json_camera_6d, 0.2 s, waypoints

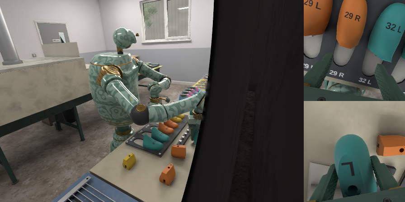R 242 191 818, 6 93 36, -99 3 10, 55. L 29 114 1078, 6 93 37, -46 35 -81, 74. Base. Camera 625, -6 -93 -37
{"right": {"position": [0.242, 0.191, 0.818], "rotation": [-0.085, 0.367, -0.926, -0.994, 0.028, 0.102], "gripper": 0.055}, "left": {"position": [0.029, 0.114, 1.078], "rotation": [0.884, 0.122, -0.452, -0.464, 0.353, -0.812], "gripper": 0.074}, "base": [0.000, 0.000, 0.000]}

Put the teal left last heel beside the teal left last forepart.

{"right": {"position": [0.242, 0.191, 0.818], "rotation": [-0.085, 0.367, -0.926, -0.994, 0.028, 0.102], "gripper": 0.045}, "left": {"position": [0.029, 0.114, 1.078], "rotation": [0.884, 0.122, -0.452, -0.464, 0.353, -0.812], "gripper": 0.074}, "base": [-0.001, 0.006, -0.023]}
